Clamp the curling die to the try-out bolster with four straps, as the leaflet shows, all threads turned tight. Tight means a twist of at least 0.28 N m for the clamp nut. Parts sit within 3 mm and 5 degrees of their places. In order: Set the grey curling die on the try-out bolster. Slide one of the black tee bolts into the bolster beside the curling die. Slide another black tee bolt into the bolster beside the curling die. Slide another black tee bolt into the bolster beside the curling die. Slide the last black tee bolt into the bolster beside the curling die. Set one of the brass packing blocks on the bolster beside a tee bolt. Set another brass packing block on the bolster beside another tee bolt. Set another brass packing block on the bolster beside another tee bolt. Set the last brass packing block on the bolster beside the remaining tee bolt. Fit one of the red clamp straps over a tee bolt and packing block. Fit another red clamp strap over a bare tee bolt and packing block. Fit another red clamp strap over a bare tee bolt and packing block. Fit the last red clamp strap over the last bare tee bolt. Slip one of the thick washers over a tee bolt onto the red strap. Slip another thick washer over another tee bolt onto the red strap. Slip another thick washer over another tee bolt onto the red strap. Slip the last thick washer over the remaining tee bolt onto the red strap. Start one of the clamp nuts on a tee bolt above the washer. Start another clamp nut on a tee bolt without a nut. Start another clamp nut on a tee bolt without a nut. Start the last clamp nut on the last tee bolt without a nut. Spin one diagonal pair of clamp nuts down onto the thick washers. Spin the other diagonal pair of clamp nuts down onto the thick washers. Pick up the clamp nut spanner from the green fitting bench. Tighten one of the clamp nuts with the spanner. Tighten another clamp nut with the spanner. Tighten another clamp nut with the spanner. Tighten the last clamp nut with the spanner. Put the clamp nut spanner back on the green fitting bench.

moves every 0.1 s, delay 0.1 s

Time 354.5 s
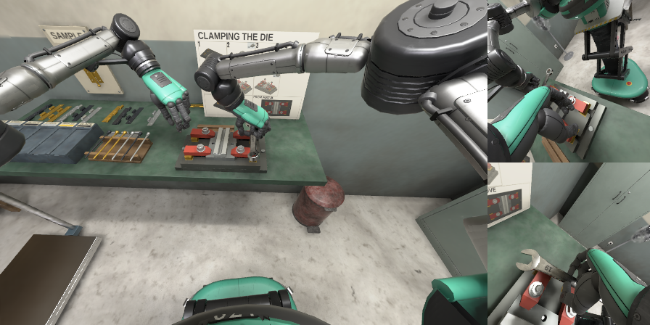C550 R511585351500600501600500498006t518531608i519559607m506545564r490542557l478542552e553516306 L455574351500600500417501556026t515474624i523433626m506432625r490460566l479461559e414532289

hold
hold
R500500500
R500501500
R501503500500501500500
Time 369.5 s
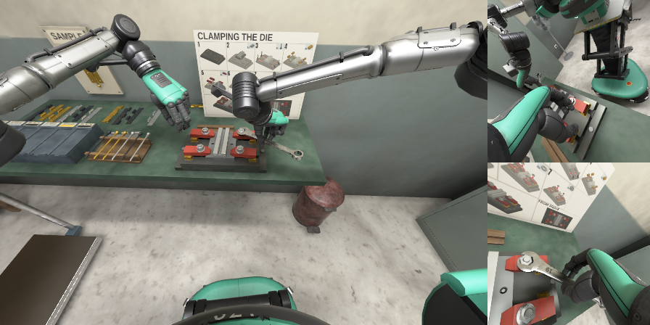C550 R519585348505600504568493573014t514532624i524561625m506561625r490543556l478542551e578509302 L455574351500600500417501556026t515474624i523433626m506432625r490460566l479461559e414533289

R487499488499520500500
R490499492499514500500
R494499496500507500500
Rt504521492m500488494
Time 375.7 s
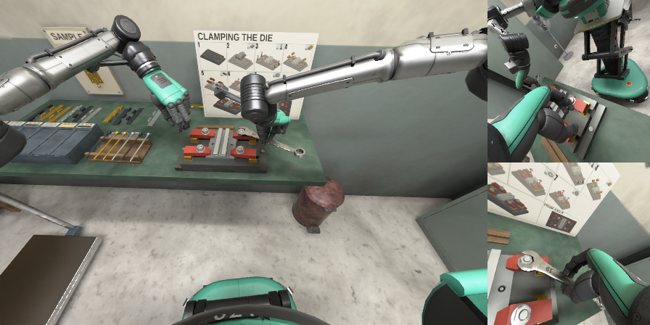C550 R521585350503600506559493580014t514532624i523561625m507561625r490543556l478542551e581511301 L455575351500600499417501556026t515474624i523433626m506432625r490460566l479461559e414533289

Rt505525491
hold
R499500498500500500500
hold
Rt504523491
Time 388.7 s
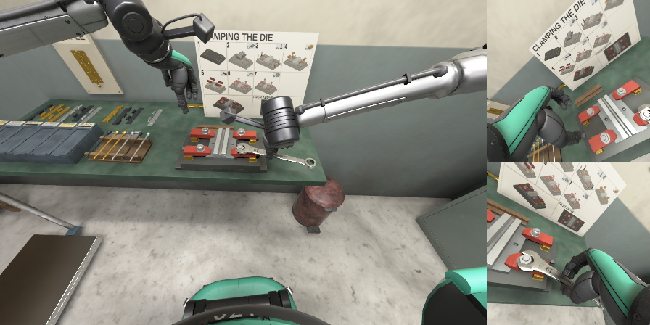C550 R523586334501600507539493592014t514531624i523561625m506561625r490543556l478542551e594510295 L468557353499600500497500400054t515488625i523419626m506419625r490460566l479461559e399521277

R490501481499526499500m500489495
R491499486500520499500t504523492
R493499490500514500500
hold
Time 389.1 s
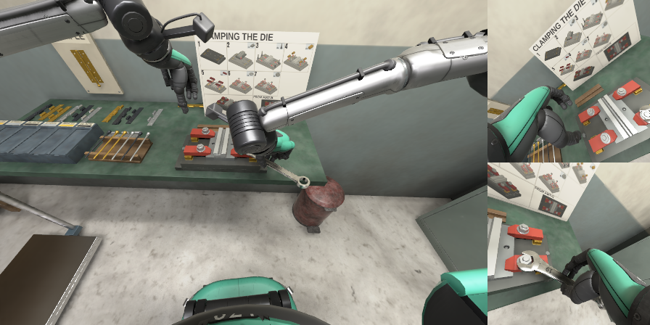C550 R520586327504600506567493574014t514531624i523561625m507561625r490543556l478542551e581510300 L468557353499600500497500400054t515488625i523419626m506419625r490460566l479461559e399521277

R499499498499502500500
hold
hold
R498500498500504500500
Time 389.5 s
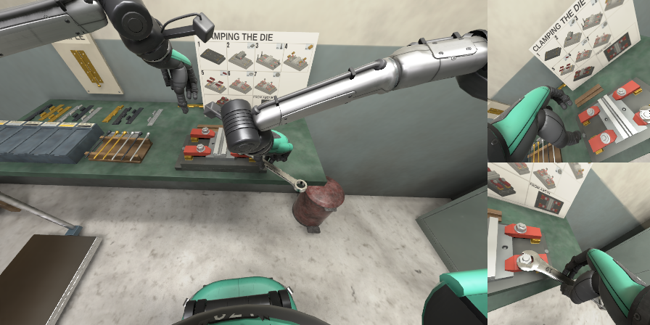C550 R519586326504600505570494572014t515531624i523561625m507561625r490543556l478542551e579510301 L468557353499600500497500400054t515488625i523419626m506419625r490460566l479461559e399521277

R494499494500510500500
R489499490500516500500e475493504
R486499489500521500500e467485502
R487499491500519500500e467483499
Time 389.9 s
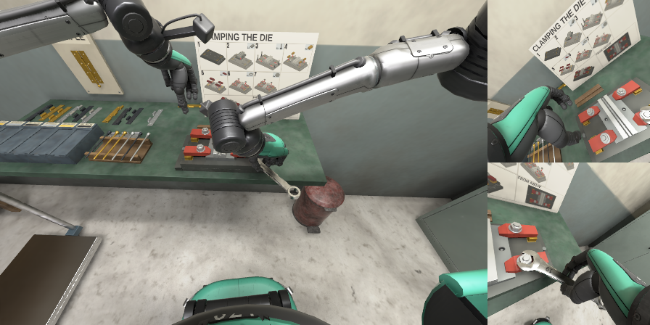C550 R516586324504600504581494559014t514531624i523561625m507561625r490543556l478542551e574510303 L468557353499600500497500400054t515488625i523419626m506419625r490460566l479461559e399521277

R491499493500513500500e477488498
R496499497500507500500e489492498
hold
hold
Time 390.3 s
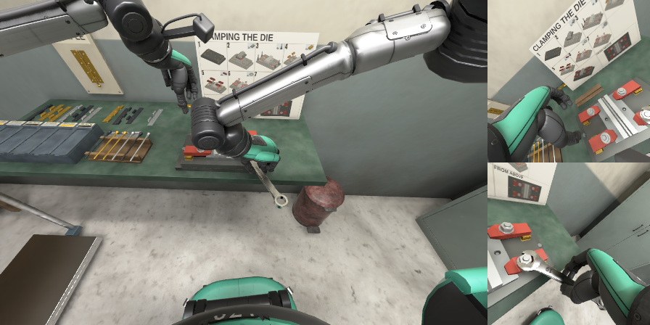C550 R513586321505600504590494544014t515531624i523561625m507561625r490543556l478542551e564505302 L468557353499600500497500400054t515488625i523419626m506419625r490460566l479461559e399521277

hold
R502499501500497500500
R504499502500494500500
R506499501500494500500
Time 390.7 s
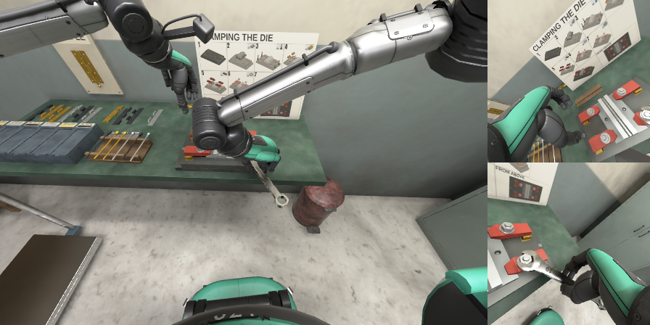C550 R514586322505600504588494547014t515531624i523561625m507561625r490543556l478542551e564504302 L468557353499600500497500400054t515488625i523419626m506419625r490460566l479461559e399521277

R507499498500496500500
R511499493
R514498488
R514498488
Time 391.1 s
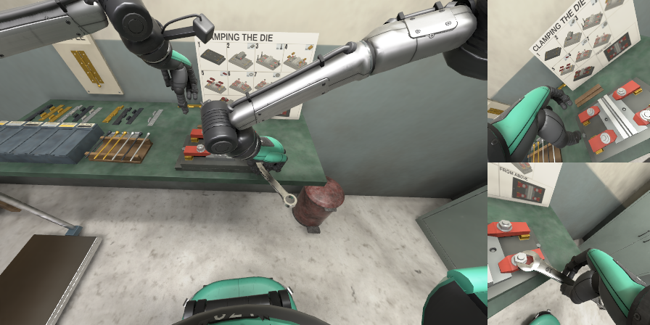C550 R517586320504600504586494551014t515531624i523560625m507561625r490543556l478542551e568503301 L468557353499600500497500400054t515488625i523419626m506419625r490460566l479461559e399521277

R510498490
R505499494
R502499498
hold
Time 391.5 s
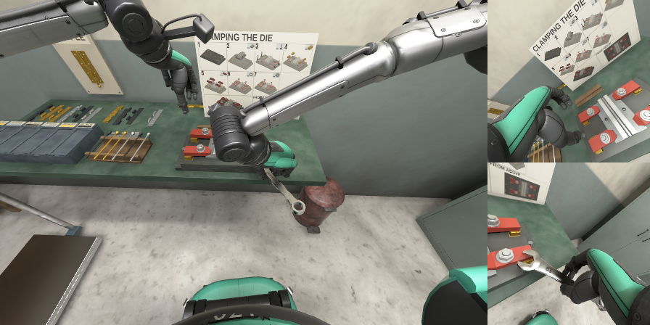C550 R521586317504600504586494551014t515531624i523561625m507561625r490543556l478542551e572503300 L468557353499600500497500400054t515488625i523419626m506419625r490460566l479461559e399521277

hold
R503498503500496499500
R506497507499491499500
R511497514499483499500
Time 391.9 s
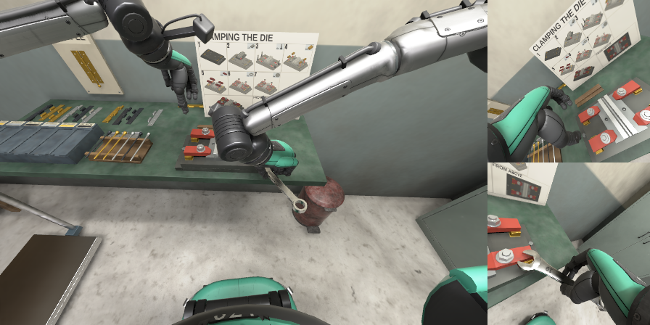C550 R522585318505600504584493554014t515531624i523561625m507561625r490543556l478542551e573503300 L468557353499600500497500400054t515488625i523419626m506419625r490460566l479461559e399521277

R516497520499476499500e530495488
R519497526500470500500e538494482
R518498531500467500500
R515498534500465500500e546510480
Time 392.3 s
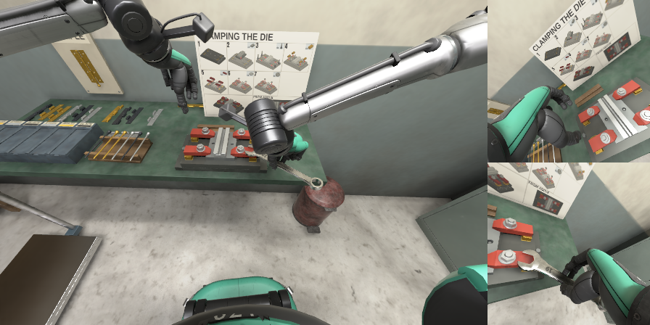C550 R528584327504600504559494581014t515531624i523561625m507561625r490543556l478542551e585501295 L468557353499600500497500400054t515488625i523419626m506419625r490460566l479461559e399521277

R512499535500464500500e547527482
R508499533501467500500e541531484
R506499530501472500500e528521486
R502499522501480500500
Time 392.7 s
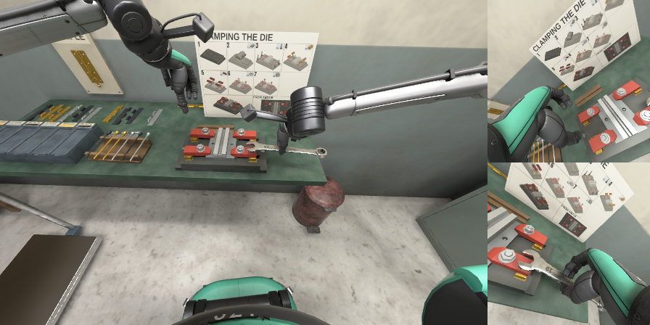C550 R532584341503600506514494599014t515531624i523561625m507561625r490543556l478542551e603509288 L468557353499600500497500400054t515488625i523419626m506419625r490460566l479461559e399521277

R500498515501487501500
R499498507501494501500
L500499499
hold
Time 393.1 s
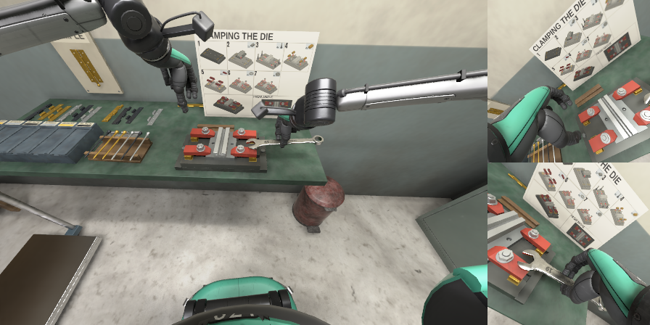C550 R532584347502600507497493600014t515531624i523561625m507560625r490543556l478542551e608511285 L468556353499600500497500400054t515488625i523419626m506419625r490460566l479461559e399521277

hold
R498500499500499500500
R496500499
R493500498
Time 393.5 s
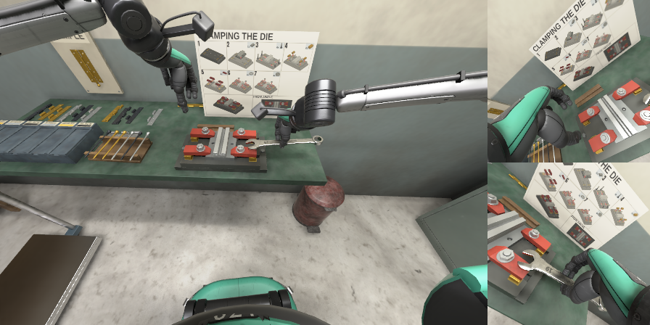C550 R532584346502600507497493600014t515531624i523561625m507561625r490543556l478542551e607511285 L468556353499600500497500400054t515488625i523419626m506419625r490460566l479461559e399521277

R492500498
R491500497
R492500497500499500500
R494500498
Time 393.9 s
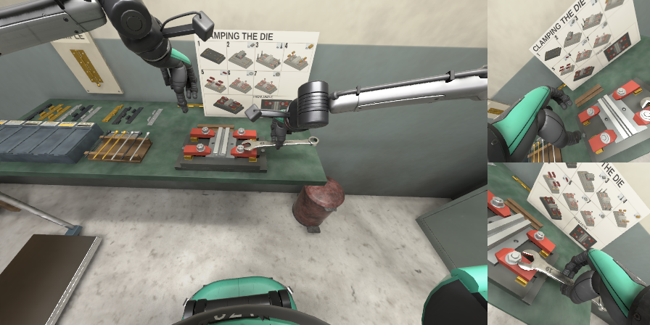C550 R528584346502600507497493600014t515531624i523561625m507561625r490543556l478542551e605511287 L468556353499600500497500400054t515488625i523419626m506419625r490460566l479461559e399521277

R496499499
R498499499
hold
hold
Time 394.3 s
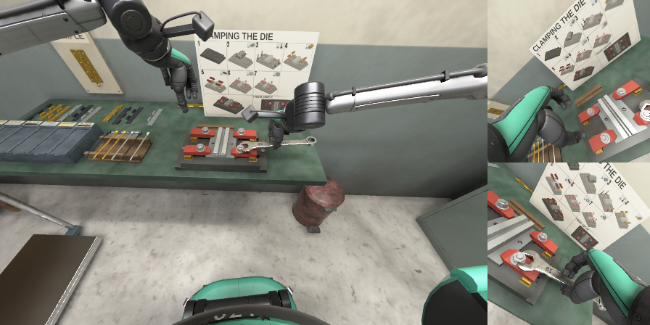C550 R527584345501600507496493600014t515531624i523561625m507561625r490543556l478542551e604511288 L468556353499600500497500400054t515488625i523419626m506419625r490460566l479461559e399521277

hold
R498499499
R496499498t502523491i499490496
R493499498
R492499497
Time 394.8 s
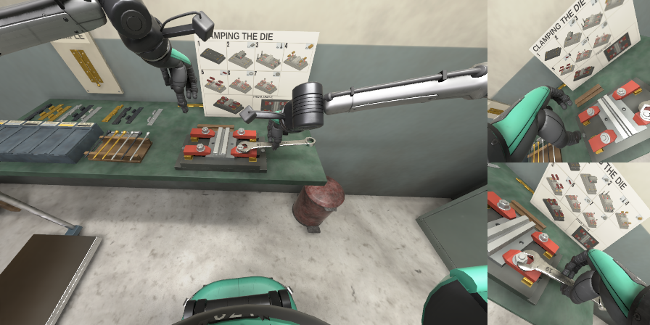C550 R526584345501600507496493600014t515531624i524561625m507561625r490543556l478542551e604511288 L468556353499600500497500400054t515488625i523419626m506419625r490460566l479461559e399521277

R495500498500501500500t502525490i498489496m499488494
R498500497500502500500t503527490i498488496m499487494
R499499493500508500500t503528489i498487495m499486493e494494503
R499498488500514500500e488493506
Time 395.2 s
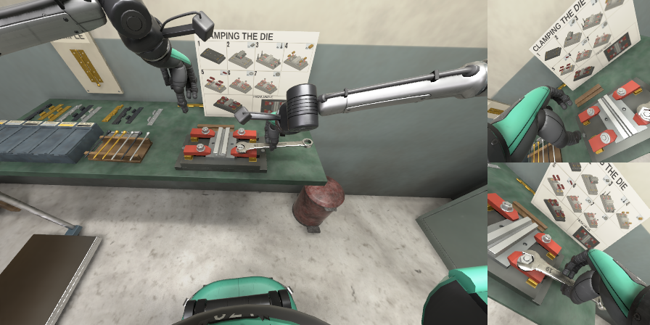C550 R524585344502600507498493600014t514531624i524561625m507561625r490543556l478542551e602511290 L468556353499600500497500400054t515488625i523419626m506419625r490460566l479461559e399521277

R498499483500521500500e483494510
R497499480500525500500t503527490i498488496m498487494e476495513
R494499478500527500500e472495515
R492499478499527500500t503526490i498489496e469496515
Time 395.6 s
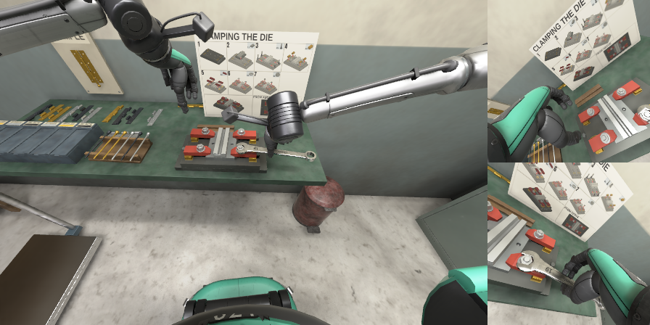C550 R523585336503600506529493595014t514531624i524561625m506561625r490543556l478542551e595508293 L468557353499600500497500400054t515488625i523419626m506419625r490460566l479461559e399521277

R490500480499527500500t503525490m499488494
R490500482500526500500t503524491i498489496
R491499486500520500500t503523492m500489495
R493499491499514500500
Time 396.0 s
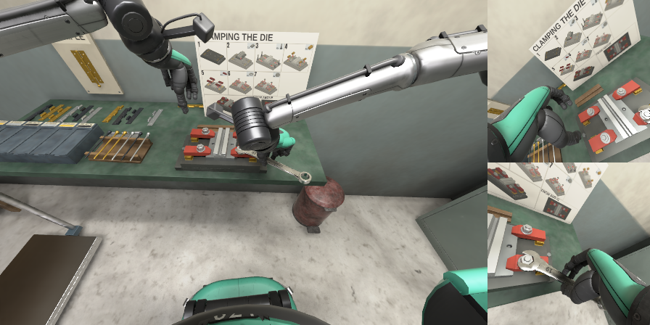C550 R520585328504600505562494578014t514531624i524561625m505561625r490543556l478542551e583508299 L468557353499600500497500400054t515488625i523419626m506419625r490460566l479461559e399521277

R497499496499507499500
hold
R500499499500500500500
Rt503523492i498490497
hold
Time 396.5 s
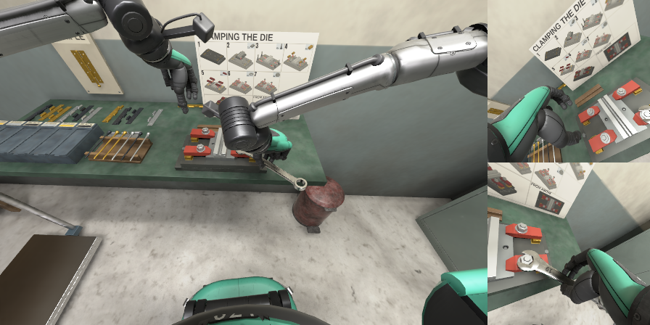C550 R519585327505600504569494572014t514531624i525561625m506561625r490543556l478542551e578509301 L468557353499600500497500400054t515488625i523419626m506419625r490460566l479461559e399521277

R499499499500501500500
R497499498500504500500
R495499495500509500500t503522492
R491499492500515500500e480498504
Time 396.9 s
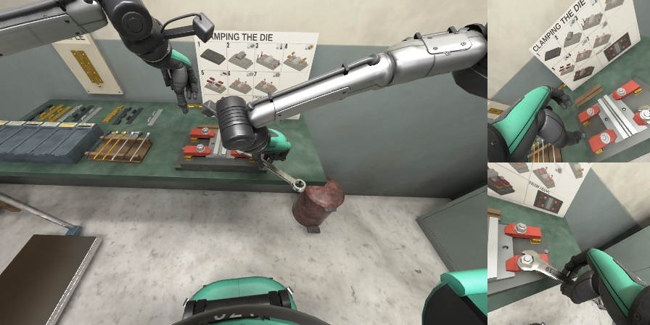C550 R518585326505600503572494569014t515531624i525561625m506561625r490543556l478542551e577509302 L468557353499600500497500400054t515488625i523419626m506419625r490460566l479461559e399521277

R487500489500520500500e469492503
R488499491500518500500e471487500
R491499494500513500500e478485497
R495498497
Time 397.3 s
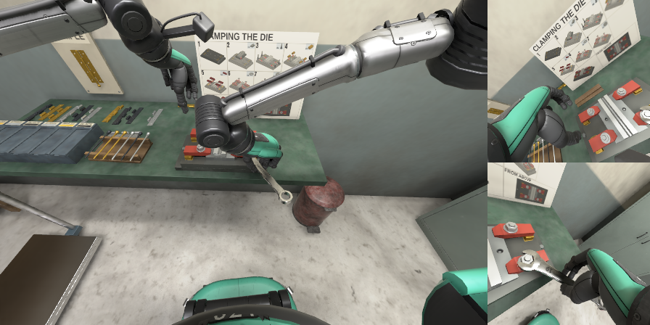C550 R514585322506600502587494549014t515531624i525561625m506561625r490543556l478542551e567507303 L468557353499600500497500400054t515488625i523419626m506419625r490460566l479461559e399521277

R499500499500502500500
R500499500
hold
hold
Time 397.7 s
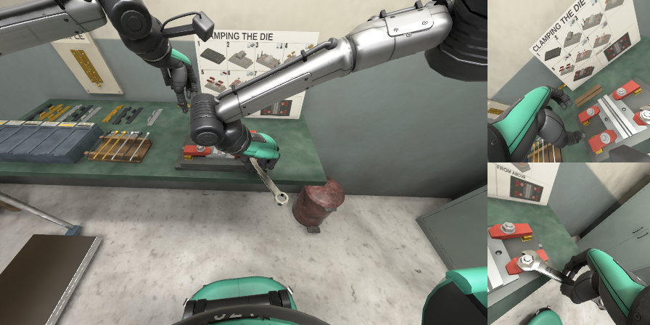C550 R513585322506600502589494546014t515531624i525561625m506561625r490543556l478542551e564504302 L468556353499600500497500400054t515488625i523419626m506419625r490460566l479461559e399521277

R502499501500497500500
R505499502500494500500
R506499501500494500500
R507499498500496500500
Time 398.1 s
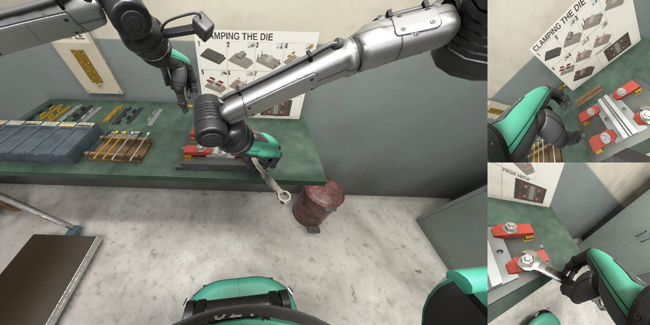C550 R514585322505600502586494551014t515531624i525561625m506561625r490543556l478542551e565504302 L468557353499600500497500400054t515488625i523419626m506419625r490460566l479461559e399521277

R511498492
R515498488
R514498487
R511498490
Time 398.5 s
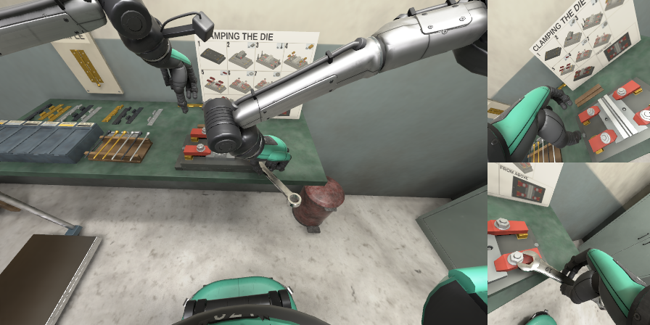C550 R519585319505600503585494553014t515531624i525561625m506561625r490543556l478542551e570503301 L468557353499600500497500400054t515488625i523419626m506419625r490460566l479461559e399521277

hold
hold
R500499500
hold
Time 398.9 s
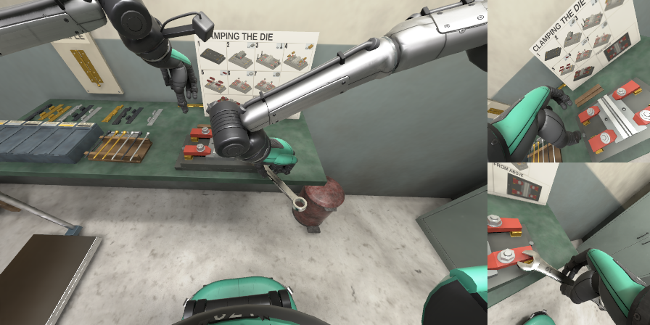C550 R521584317505600503585494553014t515531624i525561625m506561625r490543556l478542551e573502300 L468557353499600500497500400054t515488625i523419626m506419625r490460566l479461559e399521277

R501499500500499500500
R503499502500496500500
R506499506500492500500
R511499512500485500500
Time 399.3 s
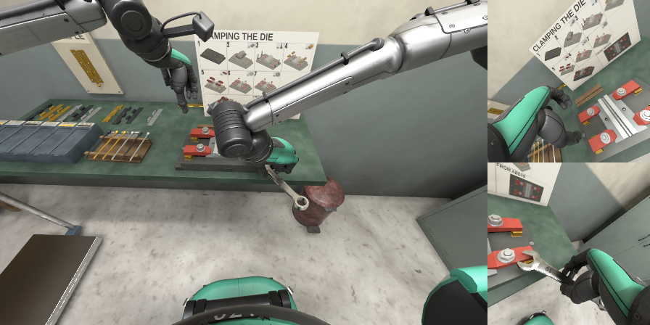C550 R522584318506600503583494556014t515531624i525561625m506561625r490543556l478542551e574502300 L468557353499600500497500400054t515488625i523419626m506419625r490460566l479461559e399521277

R516498519500477500500e529495488
R519498525501471500500e538495483
R519498530501467500500e543500480
R516499533500466500500e547511480
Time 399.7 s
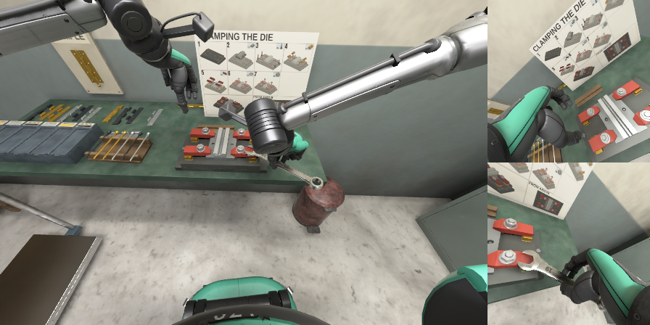C550 R528584327505600504559494581014t515531624i525561625m506561625r490543556l478542551e585501295 L468557353499600500497500400054t515488625i523419626m506419625r490460566l479461559e399521277

R512499534500466500500e545521481
R508500532501469500500e539527484
R505499529501473501500e528521486
R502498521501481501500e518513490
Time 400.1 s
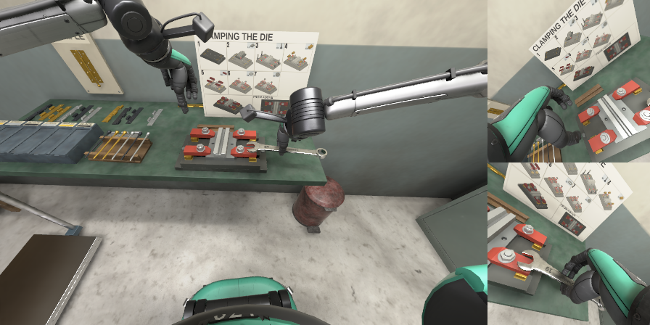C550 R532584341503600506516494599014t515531624i525561625m506561625r490543556l478542551e603508288 L468557353499600500497500400054t515488625i523419626m506419625r490460566l479461559e399521277

R501498513501488500500e508507495
R500499506501494500500e505503497
Re501501499
hold
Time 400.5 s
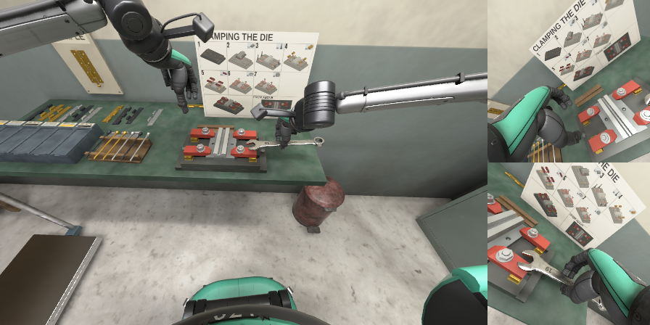C550 R533584346502600507500493600014t515531624i525561625m506561625r490543556l478542551e608512285 L468557353499600500497500400054t515488625i523419626m506419625r490460566l479461559e399521277

hold
R497499499
R495499499
R493500498
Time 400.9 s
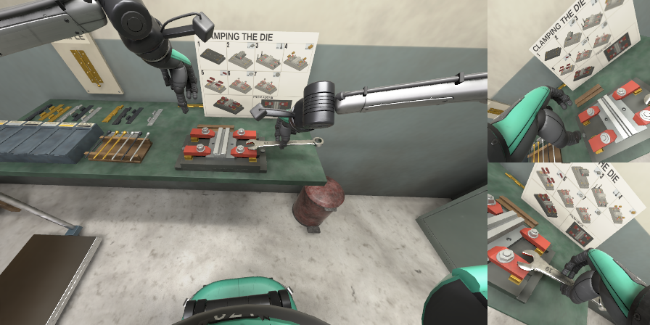C550 R532584346501600507500493600014t515531624i525561625m506561625r490543556l478542551e607512285 L468557353499600500497500400054t515488625i523419626m506419625r490460566l479461559e399521277

R492500497
R492500497
R492500497
R494500498
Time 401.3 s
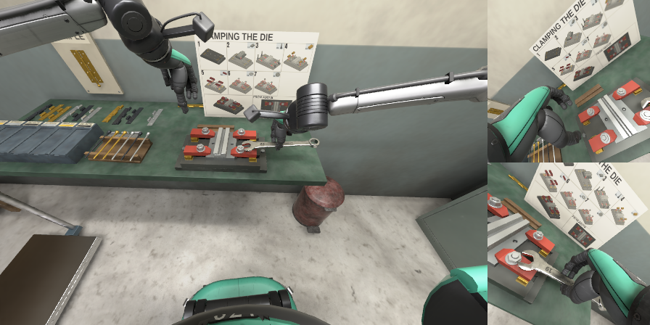C550 R529584345501600507500493600014t515531624i525561625m506561625r490543556l478542551e605511287 L468557353499600500497500400054t515488625i523419626m506419625r490460566l479461559e399521277

R495499498
hold
hold
hold
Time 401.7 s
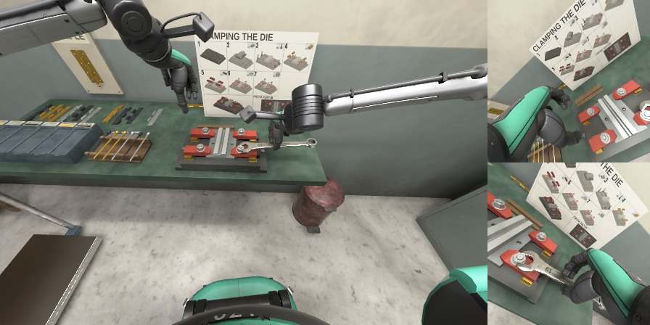C550 R527584344501600507500493600014t515531624i525561625m506561625r490543556l478542551e604511288 L468557353499600500497500400054t515488625i523419626m506419625r490460566l479461559e399521277

R498499499
R496499499i498489496m499490496
R493499498
R493500498
R495500498
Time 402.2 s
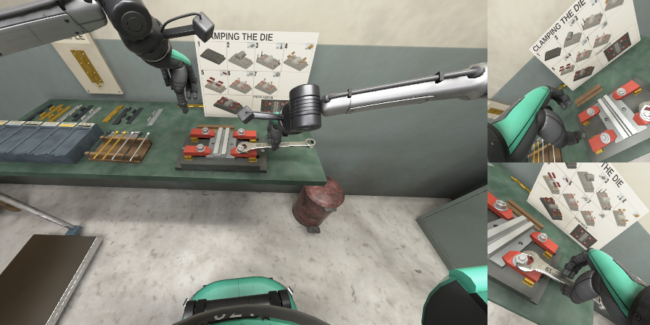C550 R526584344501600507500493600014t515531624i525561625m506561625r490543556l478542551e603511289 L468557353499600500497500400054t515488625i523419626m506419625r490460566l479461559e399521277

R498499497500502500500t504521493
R499498493500508500500
R499499488500514500500e489493506
R497499483500521500500e482491510
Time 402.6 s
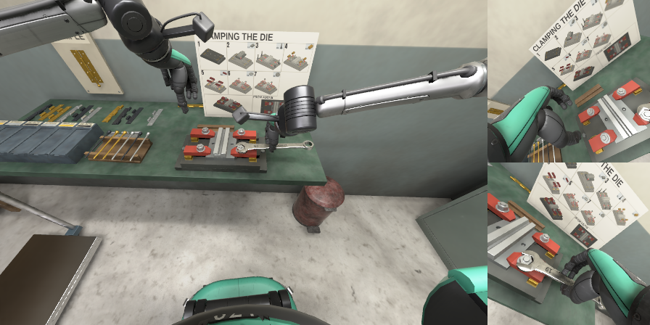C550 R524585342502600507505493600014t515531624i525560625m506561625r490543556l478542551e601511291 L468557353499600500497500400054t515488625i523419626m506419625r490460566l479461559e399521277

R495499479500525500500e475495514
R493500478499527500500e470498516
R491499479499527500500e468496515
R489499480500527500500
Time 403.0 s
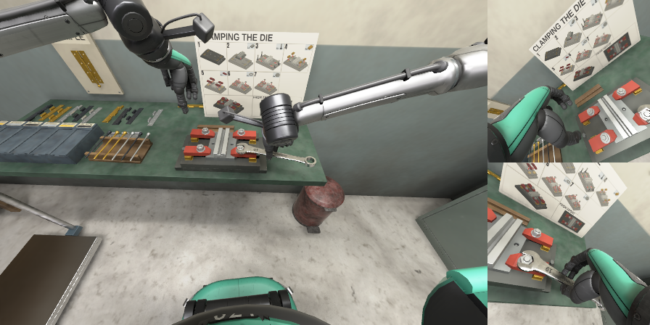C550 R523585335503600506538493592014t515531624i525560625m506561625r490543556l478542551e591508296 L468557353499600500497500400054t515488625i523419626m506419625r490460566l479461559e399521277

R488499482500526500500
R490499486499520500500
R492499491499514500500
hold
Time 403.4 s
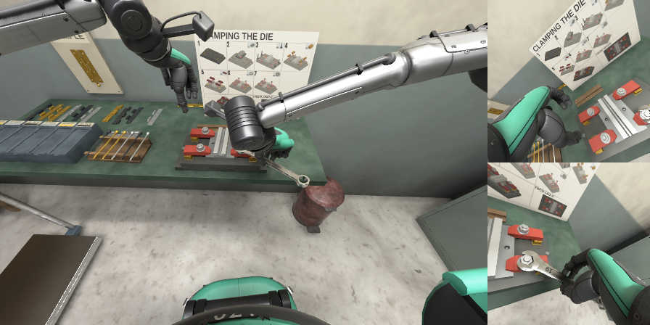C550 R519585327504600504567494574014t515531624i525560625m506561625r490543556l478542551e580509301 L468556353499600500497500400054t515488625i523419626m506419625r490460566l479461559e399521277

R498500498500502500500
hold
hold
R497499498500504500500
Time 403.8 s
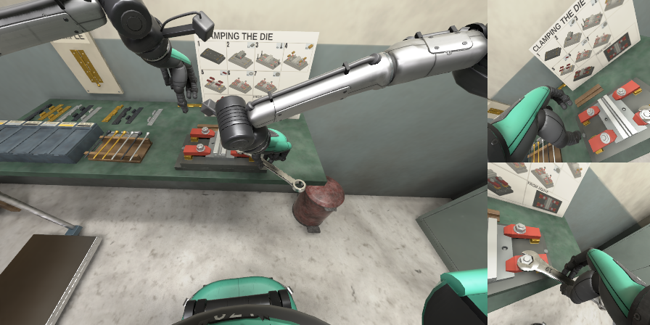C550 R518585326505600504572494569014t515531624i525561625m506561625r490543556l478542551e577509302 L468556353499600500497500400054t515488625i523419626m506419625r490460566l479461559e399521277

R494499495500509500500e488500503
R490499492500514500500e478491502
R487499491500518500500e471484500
R488498492500516500500e472487499
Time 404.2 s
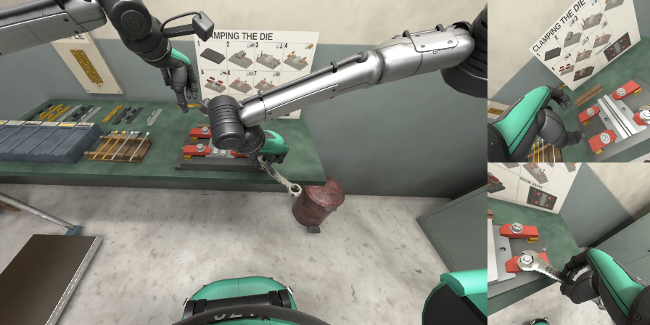C550 R516585324505600503579494561014t515531624i525561625m506561625r490543556l478542551e572508302 L468557353499600500497500400054t515488625i523419626m506419625r490460566l479461559e399521277

R491499494500512500500e481492499
R495499497
R498498499500502500500
hold
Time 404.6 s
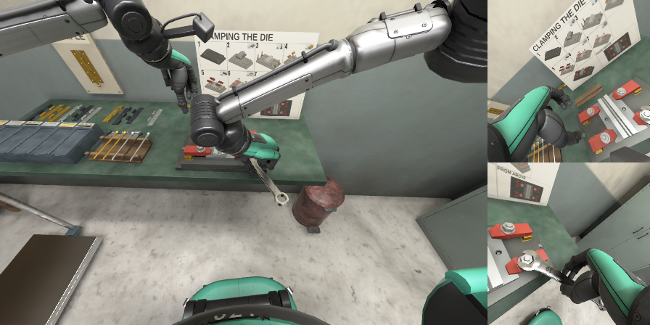C550 R513585322506600503589494546014t515531624i525561625m506561625r490543556l478542551e564504302 L468557353499600500497500400054t515488625i523419626m506419625r490460566l479461559e399521277

hold
R502499501500497500500
R504499502500495500500
R506499501500494500500
